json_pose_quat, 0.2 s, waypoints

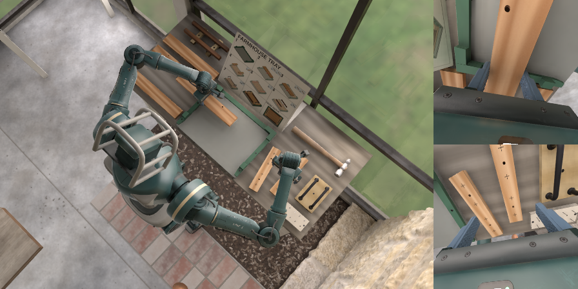R 427 -390 123, -1 -1 -100, 1 -100 1, 110. L 460 123 75, -1 3 -100, -100 -1 1, 56. Base. Camera 48 -475 1744, 16 23 -96, 69 -73 -6
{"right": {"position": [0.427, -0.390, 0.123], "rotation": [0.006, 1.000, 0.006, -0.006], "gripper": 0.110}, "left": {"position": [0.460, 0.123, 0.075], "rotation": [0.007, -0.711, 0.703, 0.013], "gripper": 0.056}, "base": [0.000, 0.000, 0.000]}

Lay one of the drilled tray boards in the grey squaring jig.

{"left": {"position": [0.471, 0.073, 0.074], "rotation": [0.007, -0.711, 0.703, 0.011], "gripper": 0.046}}
